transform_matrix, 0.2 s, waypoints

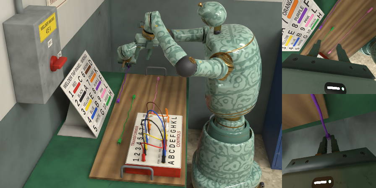R 649 -143 51, 0 -71 -71, 100 1 0, 14. L 516 264 284, 26 -13 -96, -87 -47 -17, 52. Base. Camera 305 1938 993, 11 -87 -48, -99 -13 1
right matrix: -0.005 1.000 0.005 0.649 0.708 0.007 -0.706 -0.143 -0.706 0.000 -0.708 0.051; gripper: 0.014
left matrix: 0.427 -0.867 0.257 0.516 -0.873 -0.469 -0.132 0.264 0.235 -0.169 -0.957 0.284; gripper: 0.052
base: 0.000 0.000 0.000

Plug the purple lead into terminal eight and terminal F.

right matrix: -0.005 1.000 0.005 0.649 0.708 0.007 -0.706 -0.147 -0.706 0.000 -0.708 0.059; gripper: 0.000
left matrix: 0.413 -0.876 0.250 0.521 -0.884 -0.451 -0.120 0.261 0.218 -0.172 -0.961 0.275
